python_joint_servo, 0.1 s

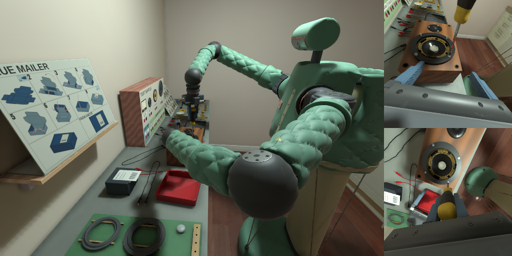R joints 115 27 -108 117 -73 74 -42, 621 23 1107, 0 0 -100, -80 -60 0, 29. L joints 90 57 -106 116 -40 42 -75, 639 103 984, -18 -83 -53, -98 21 0, 110. Torso joints 691. Base. Camera 495 952 1443, 13 -91 -40, -99 -14 1
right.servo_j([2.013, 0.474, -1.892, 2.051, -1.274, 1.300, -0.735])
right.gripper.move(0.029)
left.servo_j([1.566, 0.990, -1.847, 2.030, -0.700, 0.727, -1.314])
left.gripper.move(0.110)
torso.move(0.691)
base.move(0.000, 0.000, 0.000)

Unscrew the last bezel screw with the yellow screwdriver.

right.servo_j([2.058, 0.463, -1.943, 2.055, -1.251, 1.249, -0.268])
right.gripper.move(0.019)
left.servo_j([1.564, 0.990, -1.848, 2.029, -0.701, 0.727, -1.316])
torso.move(0.692)
